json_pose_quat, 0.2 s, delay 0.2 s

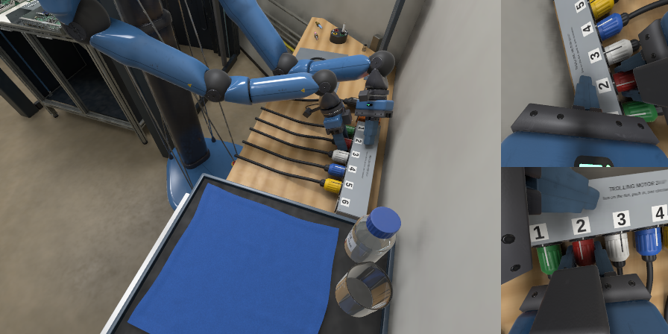R 628 239 28, 48 9 -87, 44 -88 15, 37. L 694 265 74, 43 -49 -76, -88 -2 -48, 0. Base. Camera 887 -351 716, -47 35 -81, 66 75 -6
{"right": {"position": [0.628, 0.239, 0.028], "rotation": [0.015, 0.937, 0.241, 0.251], "gripper": 0.037}, "left": {"position": [0.694, 0.265, 0.074], "rotation": [0.003, 0.626, -0.699, 0.347], "gripper": 0.000}, "base": [0.000, 0.000, 0.000]}

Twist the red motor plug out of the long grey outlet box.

{"right": {"position": [0.625, 0.238, 0.025], "rotation": [0.059, 0.932, 0.250, 0.257], "gripper": 0.000}, "left": {"position": [0.698, 0.267, 0.053], "rotation": [0.014, 0.632, -0.699, 0.335], "gripper": 0.001}}
